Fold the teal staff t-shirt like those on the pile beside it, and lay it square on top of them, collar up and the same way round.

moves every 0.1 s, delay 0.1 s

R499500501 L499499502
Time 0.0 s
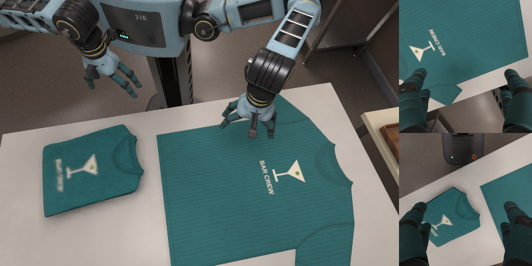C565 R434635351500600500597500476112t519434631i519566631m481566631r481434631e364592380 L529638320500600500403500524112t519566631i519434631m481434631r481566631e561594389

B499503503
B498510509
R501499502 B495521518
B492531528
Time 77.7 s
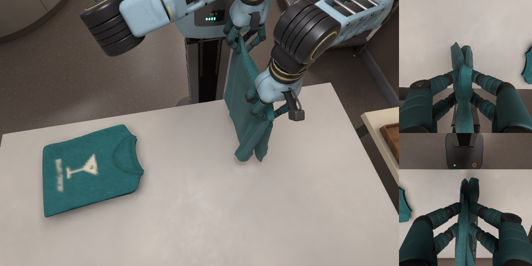C565 R523615369500600500598500519006t519490628i519512628m481510628r481486629e454578345 L533614318500600500402500481004t518508629i519488628m481488628r481508627e588580368

B498449509
B498444510
B497439511
B497436512
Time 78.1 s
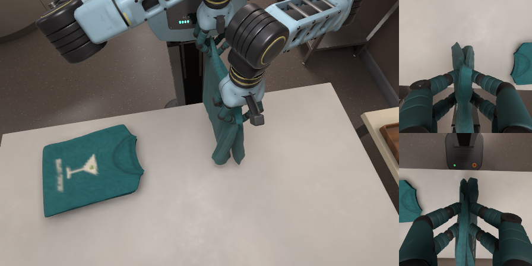C565 R506615367500600500598500521006t519490628i519512628m481510628r481486629e436578340 L517614316500600500402500479004t518508629i519488628m481488628r481508627e570580367

B497433513
B497432513
B497432513
B498433512
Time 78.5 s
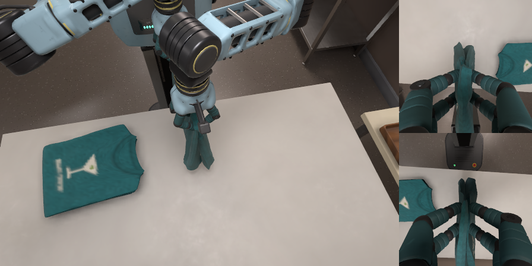C565 R477615362500600500597499525006t519490628i519512628m481510628r481486629e412578333 L490614312500600500403500475004t518508629i519488628m481488628r481508627e544580365

B498434512
B497437511
B497441511
B498447510
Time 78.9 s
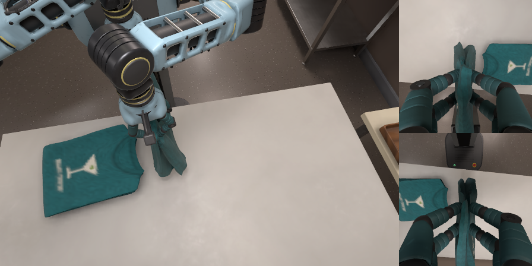C565 R452615356501600501596499528006t519490628i519512628m481510628r481486629e388578326 L467615306500600500404500472004t518508629i519488628m481488628r481508627e520580362

R502499503499500501500 B498453509
B498459507
B498466506
B499474505
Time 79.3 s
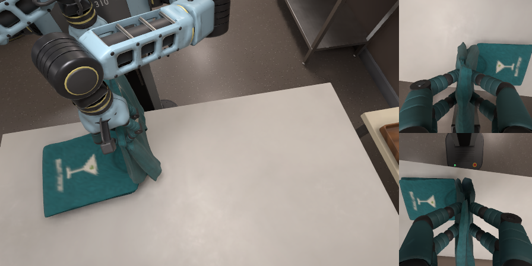C565 R435615352500600500595500531006t519490628i519512628m481510628r481486629e371577320 L451615303500600500405500469004t518508629i519488628m481488628r481508627e501580359

B499482503
B499491502
hold
hold
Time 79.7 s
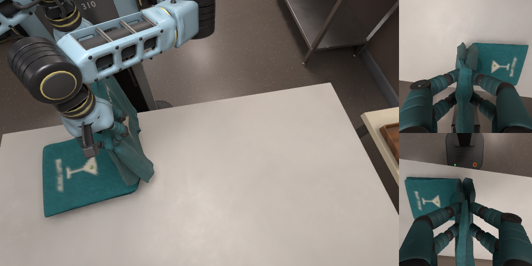C565 R429615351500600500595500531006t519490628i519512628m481510628r481486629e365577317 L446615301500600500405500468004t518508629i519488628m481488628r481508627e494580358

hold
hold
hold
hold
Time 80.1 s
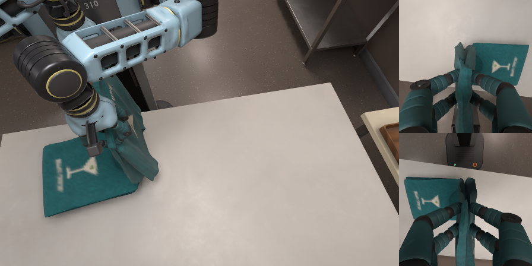C565 R430615351500600500595500531006t519490628i519512628m481510628r481486629e365577317 L447615302500600500405500468004t518508629i519488628m481488628r481508627e494580358

hold
hold
hold
hold
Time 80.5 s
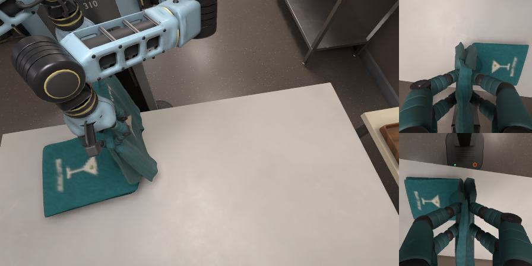C565 R430615351500600500595500531006t519490628i519512628m481510628r481486629e365577317 L447614302500600500405500468004t518508629i519488628m481488628r481508627e494580358

hold
hold
hold
hold
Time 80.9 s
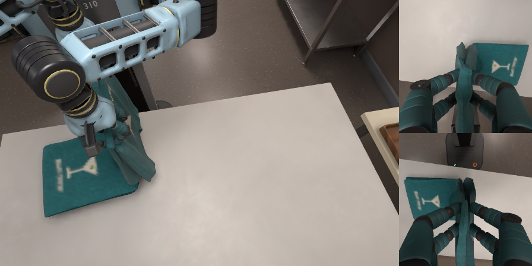C565 R430615351500600500595500531006t519490628i519512628m481510628r481486629e365577317 L447615302500600500405500468004t518508629i519488628m481488628r481508627e494580358

hold
hold
hold
hold
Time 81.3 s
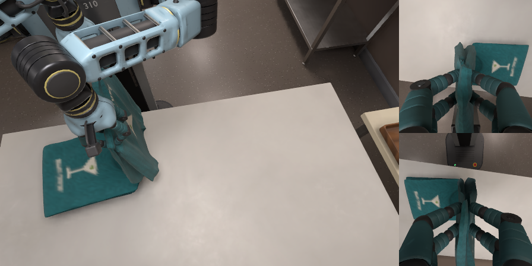C565 R430615351500600500595500531006t519490628i519512628m481510628r481486629e365577317 L447614302500600500405500468004t518508629i519488628m481488628r481508627e494580358

hold
hold
hold
hold
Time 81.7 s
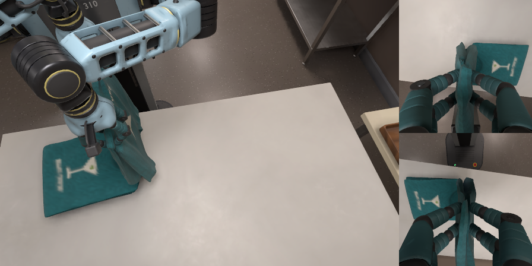C565 R430615351500600500595500531006t519490628i519512628m481510628r481486629e365577317 L447614302500600500405500468004t518508629i519488628m481488628r481508627e494580358

hold
hold
hold
hold
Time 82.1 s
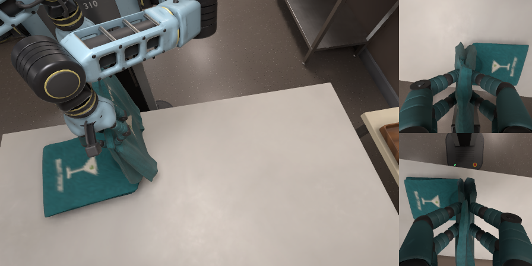C565 R430615351500600500595500531006t519490628i519512628m481510628r481486629e365577317 L447614302500600500405500468004t518508629i519488628m481488628r481508627e494580358

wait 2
R500500502 L501499502 B500500499
R502500502500499500500 L503499503500499500500 B500500496
R503500502500498500500 L505499504500498500500 B500500494
R504499503 L507500504 B500500492
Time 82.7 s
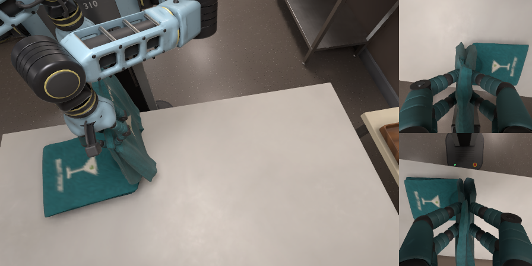C565 R430615351500600500595500531006t519490628i519512628m481510628r481486629e364577318 L447614302500600500405500469004t518508629i519488628m481488628r481508627e494580358

R505499503500497500500 L510500505500497500500 B500500490
R507499504500497500500 L512500505500497500500 B500499488
R508499504500496500500 L514499506500496500500 B500499486
R509500505499496500500 L515499507500496500500 B500499484
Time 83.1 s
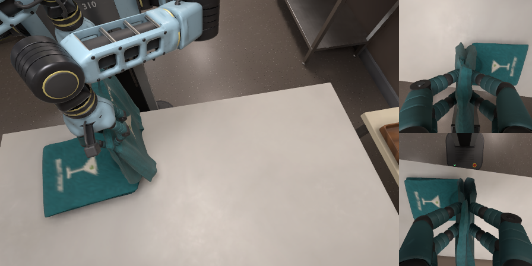C565 R430615351500600500595500531006t519490628i519512628m481510628r481486629e363577319 L446615302500600500405500469004t518508629i519488628m481488628r481508627e495580357

R509500505499495500500 L517499508500495500500 B500500482
R511500506499495500500 L520499509500495500500 B500500481
R512499506500495500500 L521499509500495500500 B500500480
R513499506500494500500 L523499509500494500500 B500499479
